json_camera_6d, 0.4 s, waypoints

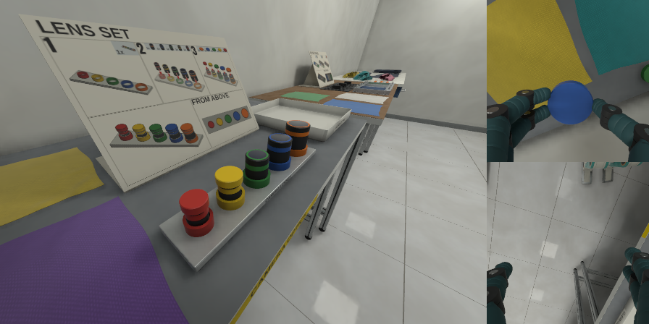R 382 -91 59, 0 85 53, -94 -18 29, 126, tips 0 -75 146, 12 74 147, -12 74 147. L -559 -72 225, 0 84 54, -93 19 -31, 46, tips 0 36 146, 12 -27 147, -12 -27 147. Base. Head 20 32. Camera 209, 0 -85 -53
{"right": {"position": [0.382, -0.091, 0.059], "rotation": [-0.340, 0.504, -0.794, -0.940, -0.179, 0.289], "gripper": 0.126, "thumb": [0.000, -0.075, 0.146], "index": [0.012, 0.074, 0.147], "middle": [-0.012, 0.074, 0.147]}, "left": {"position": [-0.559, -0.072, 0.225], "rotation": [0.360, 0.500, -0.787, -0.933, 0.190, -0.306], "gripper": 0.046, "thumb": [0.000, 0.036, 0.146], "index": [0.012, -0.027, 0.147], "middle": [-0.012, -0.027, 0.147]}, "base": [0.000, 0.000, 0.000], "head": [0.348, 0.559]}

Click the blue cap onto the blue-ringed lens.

{"right": {"position": [0.382, -0.091, 0.059], "rotation": [-0.340, 0.504, -0.794, -0.940, -0.180, 0.289], "gripper": 0.126, "thumb": [0.000, -0.075, 0.146], "index": [0.012, 0.074, 0.147], "middle": [-0.012, 0.074, 0.147]}, "left": {"position": [-0.413, -0.114, 0.176], "rotation": [0.058, 0.534, -0.844, -0.998, 0.037, -0.046], "gripper": 0.031, "thumb": [0.000, 0.028, 0.145], "index": [0.012, -0.021, 0.145], "middle": [-0.012, -0.019, 0.145]}, "base": [0.000, 0.000, 0.000], "head": [0.346, 0.558]}
